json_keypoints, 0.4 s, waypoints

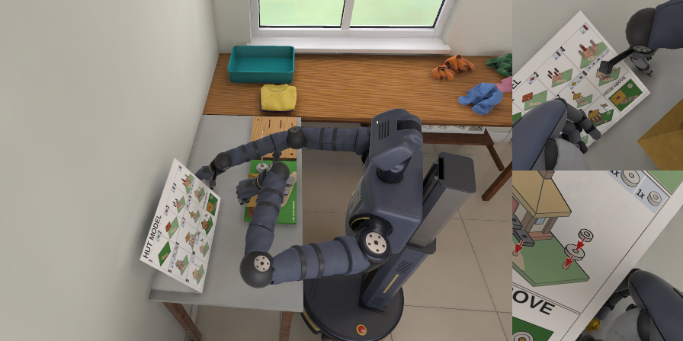R 750 -21 14, 0 0 -100, 100 9 0, 26, tips 15 26 124, 23 68 125, 7 66 125, -10 40 66, -21 39 60. L 483 98 209, 0 0 -100, -99 -13 0, 27, tips 14 -17 124, 15 -76 126, 6 -43 74, -10 -40 66, -21 -40 59. Base. Camera 201 717 1187, 24 -59 -77, -94 -33 -4
{"right": {"points": [749.6, -20.8, 134.4, 726.8, -22.8, 14.5, 772.3, -18.8, 14.4], "thumb": [15.1, 26.3, 124.0], "index": [23.3, 67.5, 125.0], "middle": [6.6, 66.4, 125.1], "ring": [-9.6, 40.2, 65.9], "little": [-21.0, 38.8, 59.7]}, "left": {"points": [483.0, 98.5, 328.8, 460.0, 95.2, 208.7, 506.9, 101.5, 208.8], "thumb": [14.4, -17.5, 124.3], "index": [15.1, -76.1, 125.6], "middle": [6.2, -43.4, 74.4], "ring": [-10.2, -40.0, 65.9], "little": [-21.1, -39.6, 59.2]}, "base": [0.0, 0.0, 0.000]}

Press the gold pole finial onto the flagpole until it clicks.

{"right": {"points": [749.8, -21.1, 134.0, 733.2, -22.6, 14.0, 766.3, -19.7, 14.0], "thumb": [15.1, 31.6, 124.1], "index": [23.3, 61.0, 125.0], "middle": [5.9, 57.7, 125.1], "ring": [-9.6, 40.2, 65.8], "little": [-21.2, 39.2, 59.4]}, "left": {"points": [483.2, 98.4, 328.7, 460.0, 95.1, 208.6, 507.2, 101.4, 208.7], "thumb": [14.6, -16.8, 124.4], "index": [14.9, -76.4, 125.6], "middle": [6.2, -43.5, 74.6], "ring": [-10.3, -39.9, 65.7], "little": [-20.7, -39.6, 59.3]}}
